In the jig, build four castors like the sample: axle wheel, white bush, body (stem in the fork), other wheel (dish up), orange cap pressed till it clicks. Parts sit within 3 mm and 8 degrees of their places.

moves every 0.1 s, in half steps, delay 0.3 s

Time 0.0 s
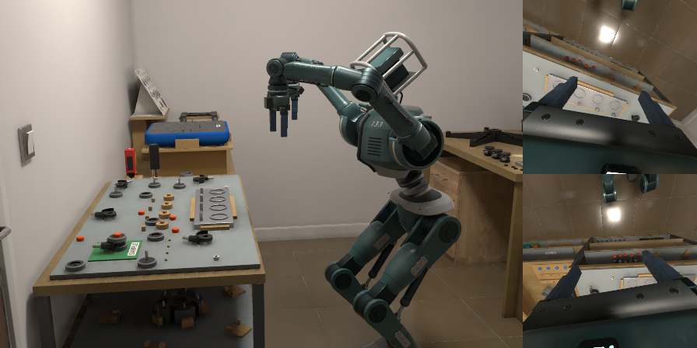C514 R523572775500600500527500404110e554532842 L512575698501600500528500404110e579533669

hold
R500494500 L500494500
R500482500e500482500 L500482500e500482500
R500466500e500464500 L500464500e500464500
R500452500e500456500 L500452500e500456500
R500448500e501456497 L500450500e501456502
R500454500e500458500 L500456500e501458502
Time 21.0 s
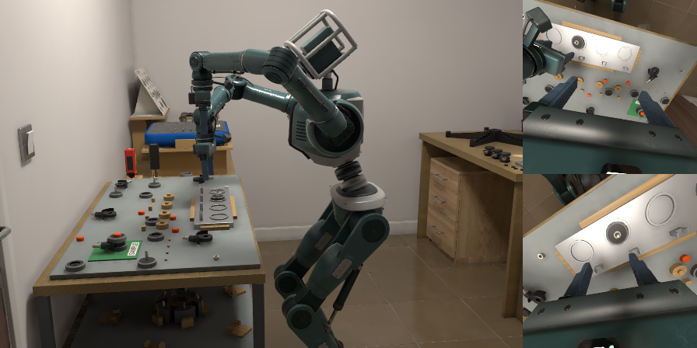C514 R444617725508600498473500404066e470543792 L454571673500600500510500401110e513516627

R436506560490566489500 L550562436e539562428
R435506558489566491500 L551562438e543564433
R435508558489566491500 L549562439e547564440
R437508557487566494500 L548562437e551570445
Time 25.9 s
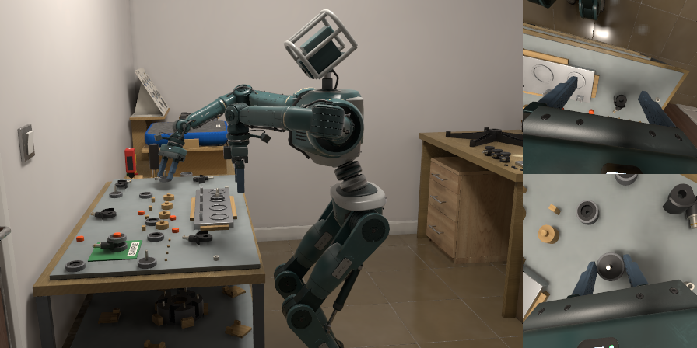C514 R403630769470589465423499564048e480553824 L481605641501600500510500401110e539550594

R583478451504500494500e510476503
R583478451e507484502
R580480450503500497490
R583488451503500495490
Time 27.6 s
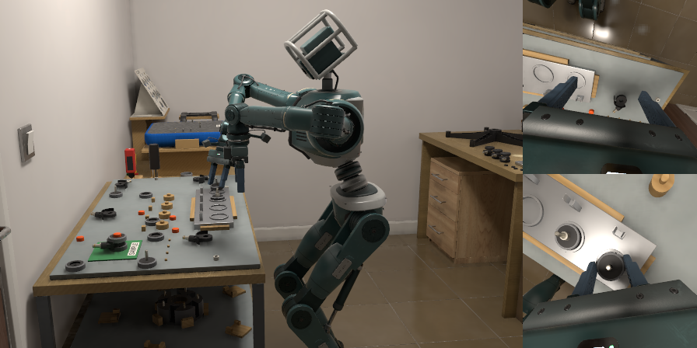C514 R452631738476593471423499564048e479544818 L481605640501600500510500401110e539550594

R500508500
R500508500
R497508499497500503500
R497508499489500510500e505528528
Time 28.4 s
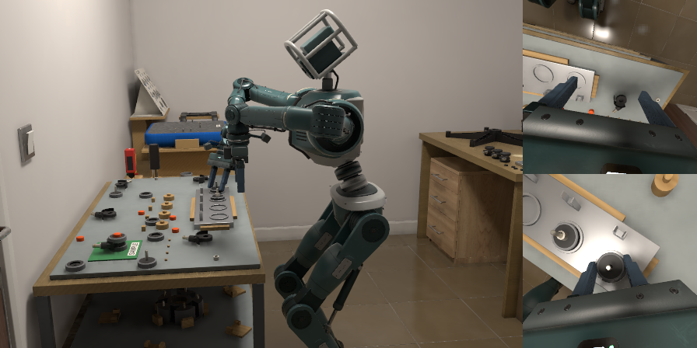C514 R452634737471589464422500563048e479551823 L481605640501600500510500401110e539550594

R500502500500500500500
hold
hold
R500502500500500500516
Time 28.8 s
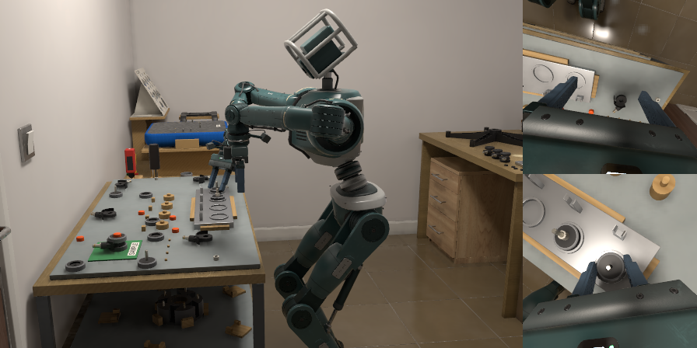C514 R452634737469587462422499563048e480552824 L481605640501600500510500401110e539550594

hold
hold
hold
hold
hold
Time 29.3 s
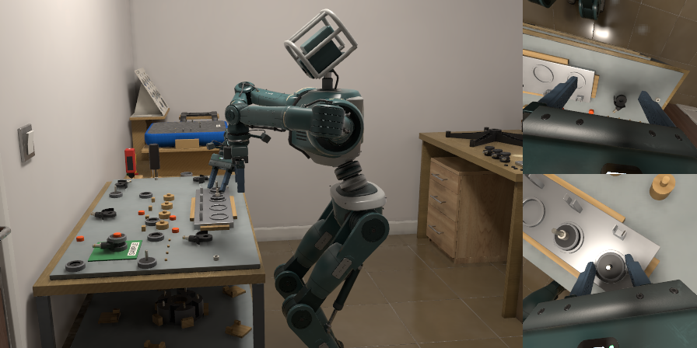C514 R452634738469587462422499563062e480553824 L481605640501600500510500401110e539550594

R500468500500500500467
R497438503500502500500
R479426520500508500500
R459434541500516500500e533466529
R440456559500524500500e532480531
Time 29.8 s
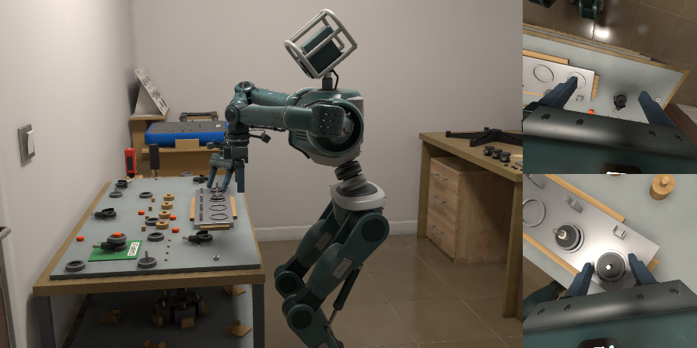C514 R452630738469587462423499563056e482549825 L480605640501600500510500401110e539550594

R427482571500528500500e527498531
R421504578500530500500
R420516580500534500500
R421520580500536500500
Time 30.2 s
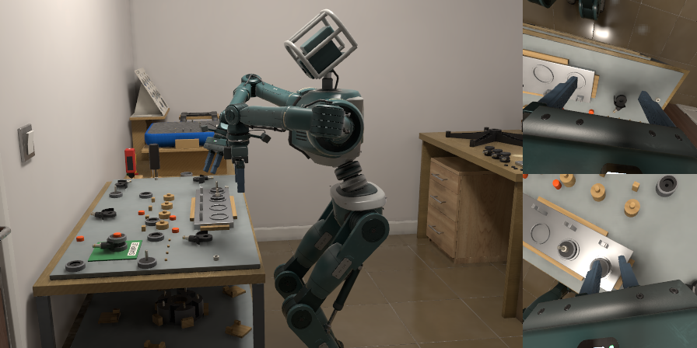C514 R442618748464587467432500574031e488545832 L481605640501600500510500401110e539550594

R423520577500536500500
R421520578500538500500e495528504
R421522580501538502500
R423522579501536502500
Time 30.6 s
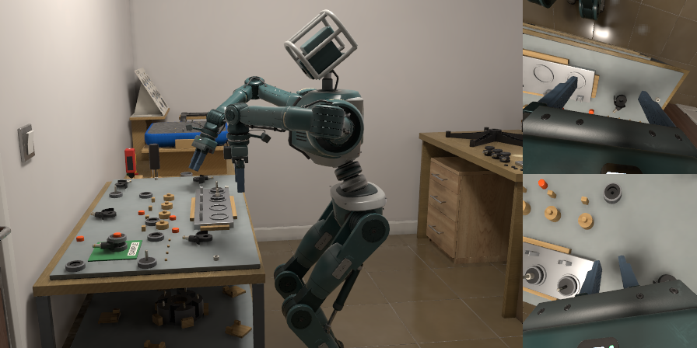C514 R425621765457587477453500588031e490549835 L481605640501600500510500401110e539550594

R421518578501536502500
R420518576500536500500
R423520577500534500500
R423520577501532502500e473516469
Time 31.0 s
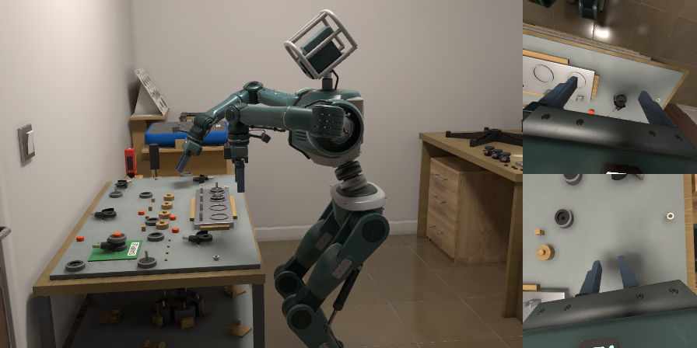C514 R408626783452587490480500598031e487554834 L481605641501600500510500401110e539550594

R426520574501530502500e468518462
R433522565502524499500
R446522552500518500500
R470514529501510502500
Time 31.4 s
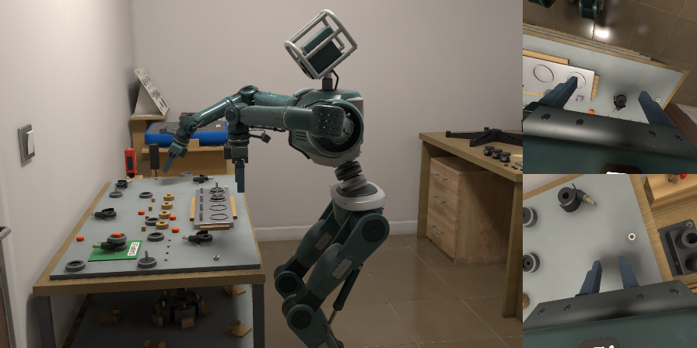C514 R391630801451587503505500600031e481558827 L481605641501600500510500401110e539550594

R490504508
hold
hold
R500518500
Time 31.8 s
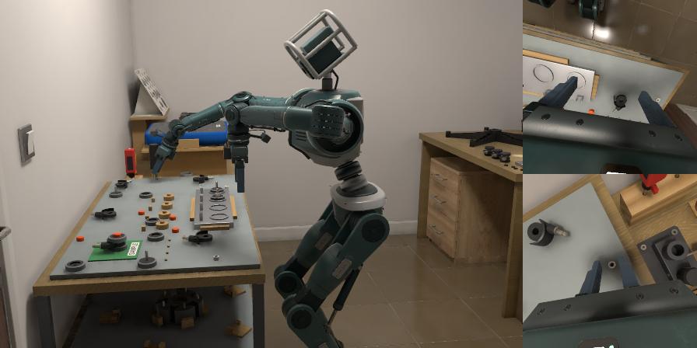C514 R382634810452587509517499599031e478563823 L481605641501600500510500401110e539550594

R500532500
R502532499
R500520500
R500510500
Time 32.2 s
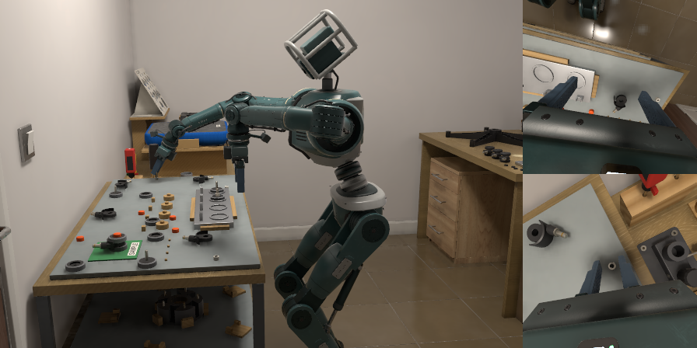C514 R382637810452587509516499599031e477564822 L481605640501600500510500401110e539550594

hold
hold
R500500500500502500469
hold
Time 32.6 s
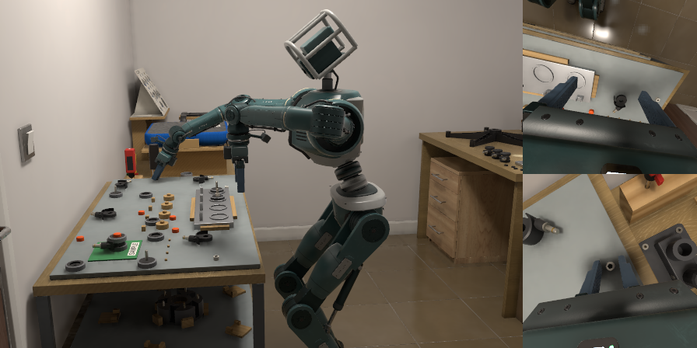C514 R382640810451587509516499599031e477566822 L481605640501600500510500401110e539550594

hold
hold
hold
hold
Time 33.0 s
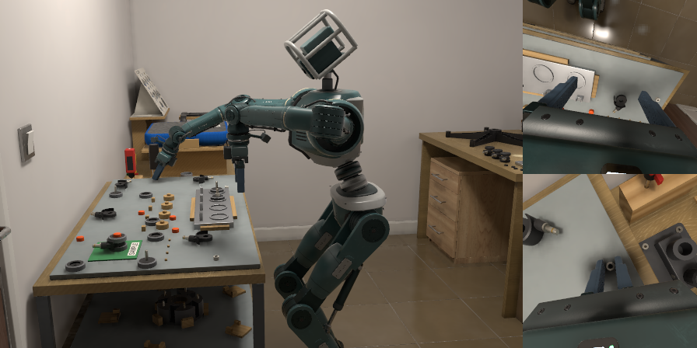C514 R382640810451587509517499599014e477566821 L481605640501600500510500401110e539550594

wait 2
R514480487
R532462470
R549460452
R564472438
R570476432
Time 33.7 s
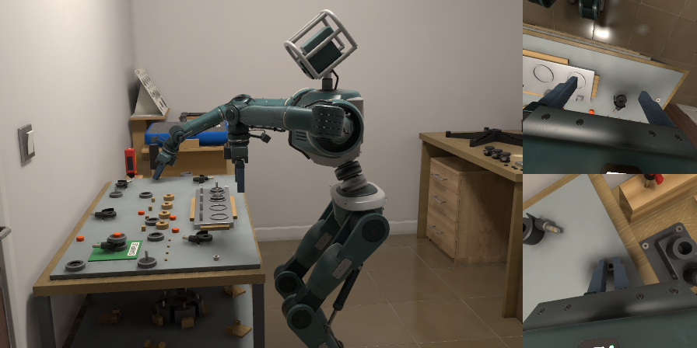C514 R384637808451587509517499599014e478562824 L480605641501600500510500401110e539550594

R572478431
R572480431
R571480429e506488504
R571478429e502490499
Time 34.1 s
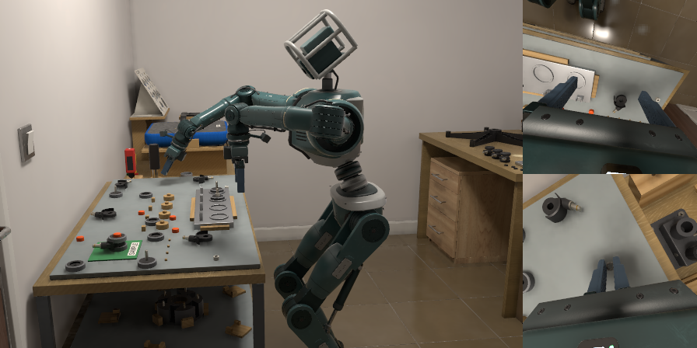C514 R398631794451587509517499599014e482555828 L481605640501600500510500401110e539550594

R571478429
R571478429
R571478429
R571478429
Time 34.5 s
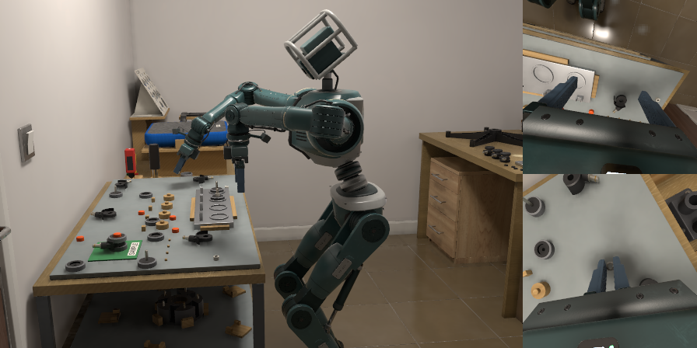C514 R413626779451587509517499598014e483552828 L481605640501600500510500401110e539550594

R571480429e481480464
R570480432e481474458
R570480432
R571492429
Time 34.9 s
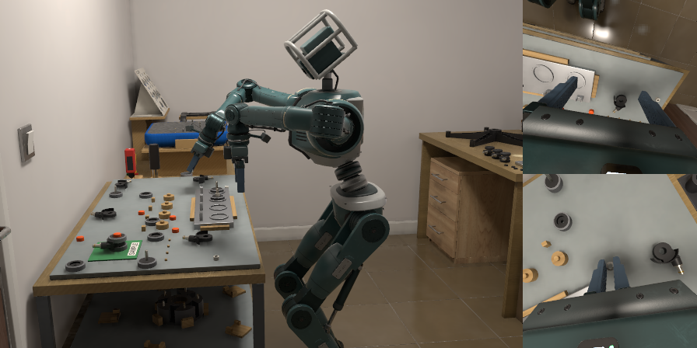C514 R429621763451587509517500598014e480548823 L481605640501600500510500401110e539550594

R569506430
R560522441
R547530457
R524522477500498500500e489504468
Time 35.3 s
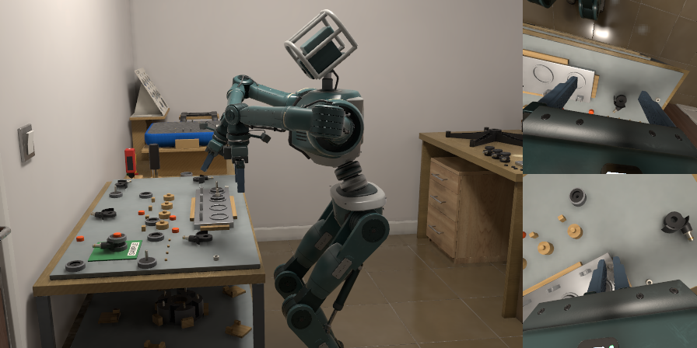C514 R444618747451587509517500598014e475545810 L481605640501600500510500401110e539550594

hold
R500500500
hold
hold
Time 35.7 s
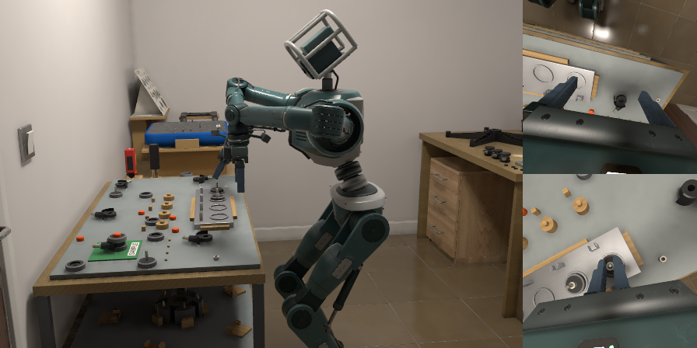C514 R452623739451586509517499599014e472546803 L481605640501600500510500401110e539550594

R497502499499500498500
R497506499
R497512499
R500516500
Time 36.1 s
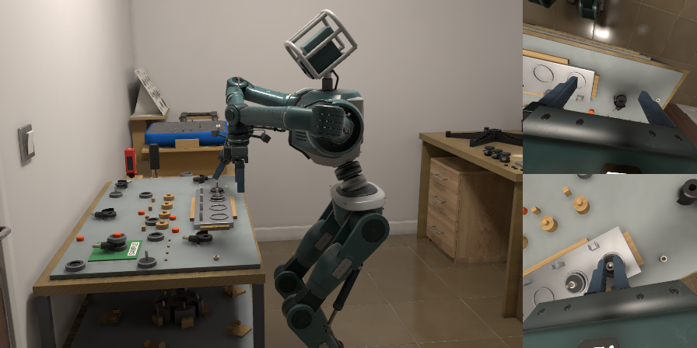C514 R452623739451587508517500599014e472546803 L481605640501600500510500401110e539550594

R500524500
R500530500
R500530500
R502524499
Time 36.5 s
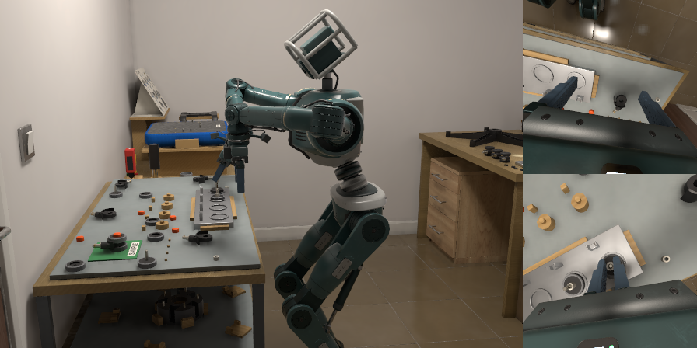C514 R452626739451587508517500599013e471548802 L481605640501600500510500401110e539550594

hold
R500502500
hold
hold
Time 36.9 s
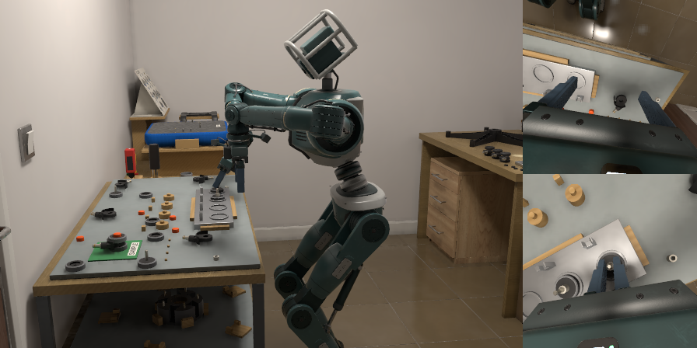C514 R452631739451587508517500599013e470552801 L481605640501600500510500401110e539550594

R500500500500500500516
hold
hold
hold
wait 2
